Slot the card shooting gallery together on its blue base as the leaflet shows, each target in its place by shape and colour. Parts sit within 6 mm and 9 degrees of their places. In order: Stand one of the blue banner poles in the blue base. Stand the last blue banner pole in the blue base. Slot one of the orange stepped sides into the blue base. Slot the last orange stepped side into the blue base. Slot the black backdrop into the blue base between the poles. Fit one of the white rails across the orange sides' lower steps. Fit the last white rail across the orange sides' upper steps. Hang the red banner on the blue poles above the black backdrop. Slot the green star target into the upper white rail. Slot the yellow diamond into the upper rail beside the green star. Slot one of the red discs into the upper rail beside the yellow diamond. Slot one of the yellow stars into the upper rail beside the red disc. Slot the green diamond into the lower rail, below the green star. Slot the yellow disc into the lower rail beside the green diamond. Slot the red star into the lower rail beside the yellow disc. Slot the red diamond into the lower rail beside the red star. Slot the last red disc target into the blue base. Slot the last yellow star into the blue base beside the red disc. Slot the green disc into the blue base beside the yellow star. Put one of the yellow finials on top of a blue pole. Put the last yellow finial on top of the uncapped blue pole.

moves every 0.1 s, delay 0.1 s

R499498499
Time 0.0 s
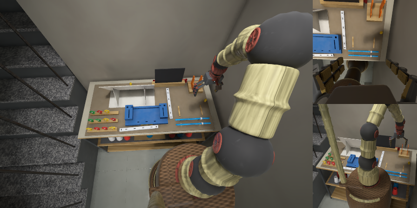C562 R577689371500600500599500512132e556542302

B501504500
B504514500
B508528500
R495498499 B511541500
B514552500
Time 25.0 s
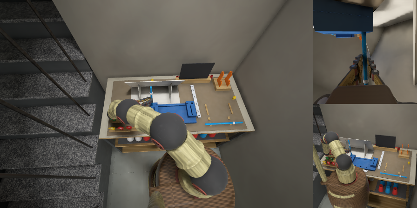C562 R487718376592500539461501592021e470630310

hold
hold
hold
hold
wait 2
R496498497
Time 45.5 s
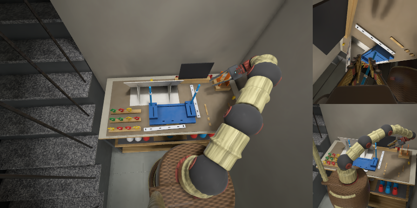C562 R605703406427568492551546427025e601604336

R523491524514484480500
R523491525515485480500
R523491525515484480500
R523491525515484480500
R523491525515484480500
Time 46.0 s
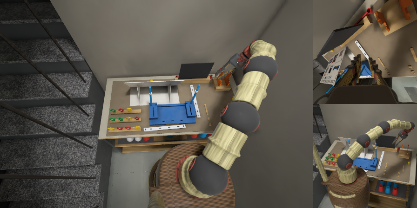C562 R618699419456590495582538457025e595598338

R523491525515485480500
R523491525515485480500
R522492525515485480500
R520496522514486482500
R517501519512487484500
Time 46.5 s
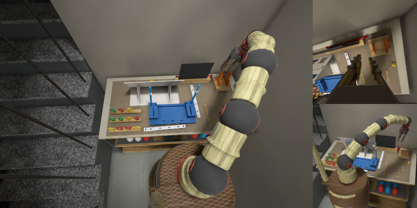C562 R630696432488599511598514489025e589590337

R512512512508491489500
R507519507505495493500
R503520502503498497500
R500514499
R498506497
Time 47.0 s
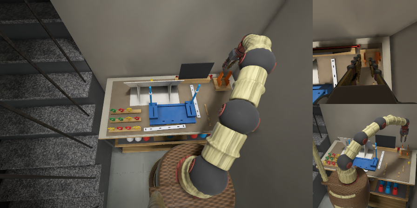C562 R635703438499598520600500501025e589592338

R498501497
hold
hold
hold
hold
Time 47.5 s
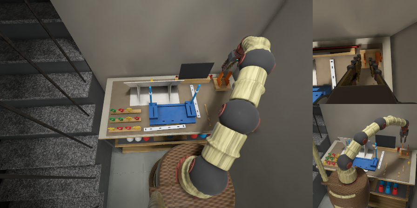C562 R635704437500598521600500501025e589592338

hold
hold
R499498497
hold
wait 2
R498503499
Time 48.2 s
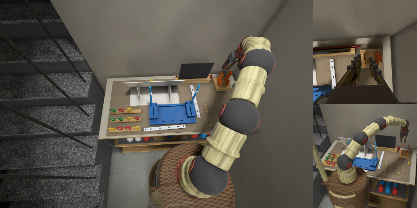C562 R635704437500598521600500501025e589592338

R497510498
R497520498
R498524498
R498526499
R499525499500500499475
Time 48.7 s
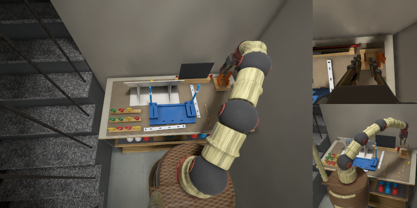C562 R634715437499598520600500501025e590598339

R499519499
R499512498
R499504498501500500500
R499500498
hold
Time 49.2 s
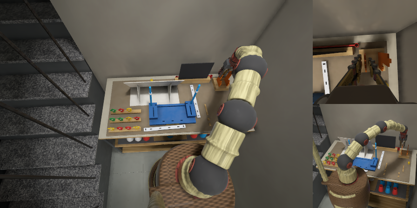C562 R634721437500598521600500501015e590602340

hold
hold
hold
hold
R499492498
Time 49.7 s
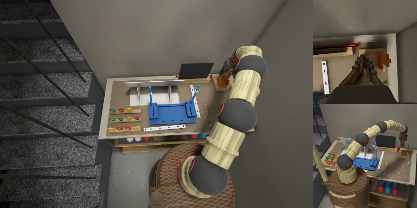C562 R634721437500598521600500502005e590602340

R499485498
R499474498
R499466498
R497462495
R494464491
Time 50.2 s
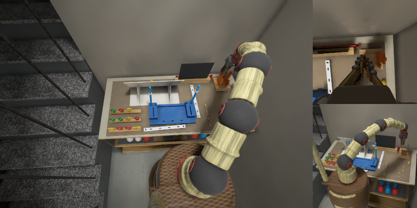C562 R634710436500598521600499501005e589594338

R488474481
R482484471
R476492460
R472494453
R469496449
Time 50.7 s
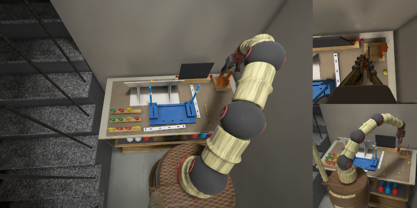C562 R625703421501598522600499501005e583575328

R469496450
R469498450
R470498450499499501500
R470497450
R470496450
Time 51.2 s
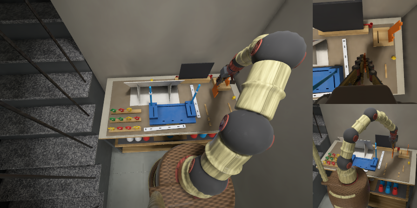C562 R610702397500598522600499502005e575559315

R469496450
R468497450
R466497452
R463497455499499500500
R458497460
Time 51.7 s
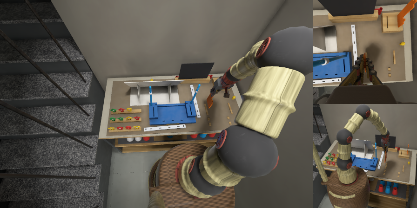C562 R593700374500598522600499502005e565548301

R454497465
R450497472
R447497478
R444497485
R442497492
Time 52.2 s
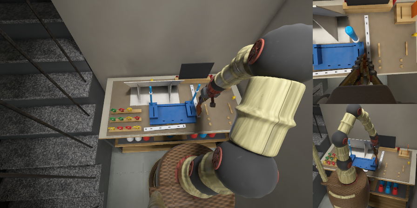C562 R568699362501598521600498502005e553542294

R442497498
R442497503500499501500
R442497504
R442496505
R442496505e475501507
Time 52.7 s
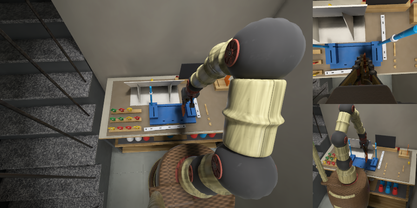C562 R540699362501598521600498503005e540540294

R442496505e474502507
R442497505e474504507
R442497505500499502500e474506506
R443496506
R445496506
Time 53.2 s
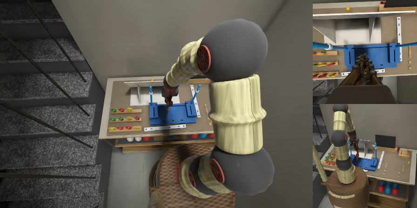C562 R511698366501598521600499504005e528542296

R451497505
R459499504
R472506502
R484512501
R494514500
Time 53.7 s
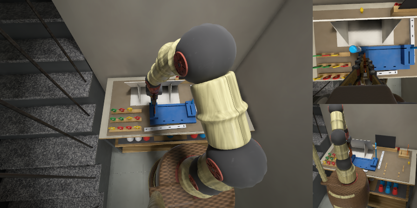C562 R493700368500598520600499504005e519545299

R498510501
R501505500
R501501499
hold
hold
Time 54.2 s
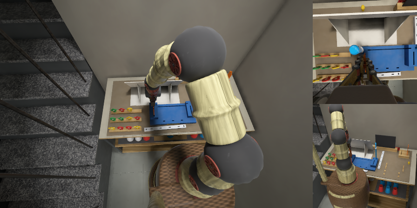C562 R492703368499598521600500504005e518547300

hold
hold
R503499500
hold
R503499500
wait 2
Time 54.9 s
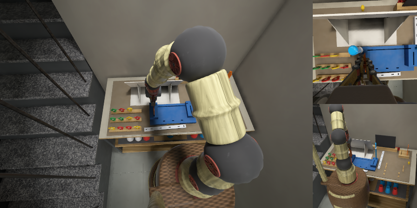C562 R493704368499598521600500504005e518548301

hold
hold
hold
R501498499
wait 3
R501500497
R501502496
R502503495
R502503496500500501500
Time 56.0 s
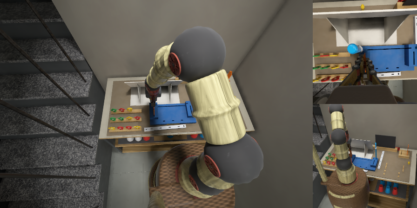C562 R493705367499598521600500504005e518548301

R501504497
R501504498
R501504499
R501504500
R501505499
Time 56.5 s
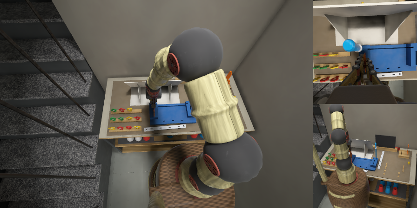C562 R493708367499598520600500504005e517549302

R501505499
R501505499
R501505499
R501504499
R501504499
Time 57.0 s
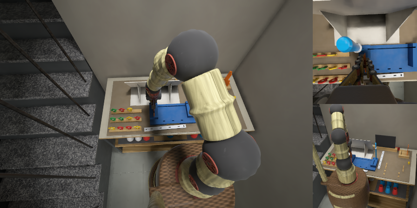C562 R493711367499598520600500504005e516552304

R501504499
R501504499
R501504499
R501505499
R501505499
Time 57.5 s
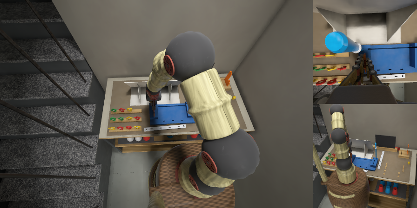C562 R493714367499598520600500504005e516554306

R501504499
R501504499
R501505499
R501505499
R501505499
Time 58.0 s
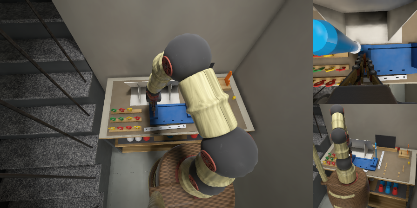C562 R493717366499598520600500504005e515556307

R501504499
R501504499
R501504499
R501505499
R501504499
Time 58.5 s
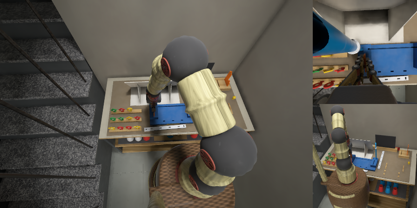C562 R493720367499598520600500504005e514558309

R501499499
hold
hold
hold
hold
hold
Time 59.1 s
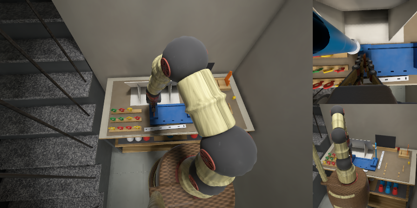C562 R493720367499598521600500504005e514558309

R501499499500500500512
hold
hold
hold
hold
hold
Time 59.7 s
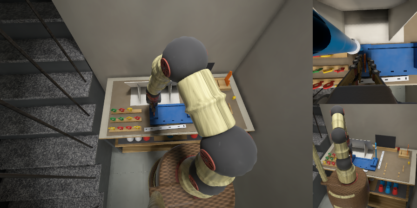C562 R493720366499598520600500504018e514558308

hold
hold
hold
R501492499
R501485499
R501473499
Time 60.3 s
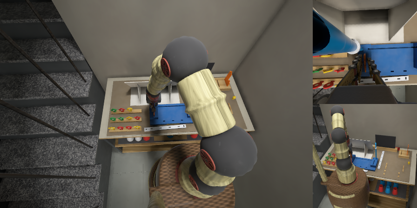C562 R493718366499598521600500504018e515556307

R502464498
R501453499
R501448499
R501444500
R502443500
